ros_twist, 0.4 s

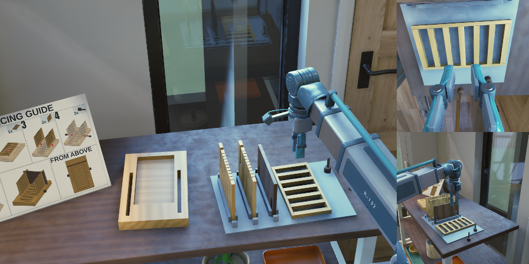R 190 -556 167, 0 0 -100, 3 -100 0, 22. Base. Camera 591 770 1208, -7 -81 -58, -99 12 -4

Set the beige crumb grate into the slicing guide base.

twist: {linear: {x: -0.025, y: 0.003, z: -0.168}, angular: {x: 0.00, y: 0.00, z: 0.02}}
gripper: {position: 0.022}
cmd_vel: {linear: {x: 0.000, y: 0.000}, angular: {z: 0.000}}
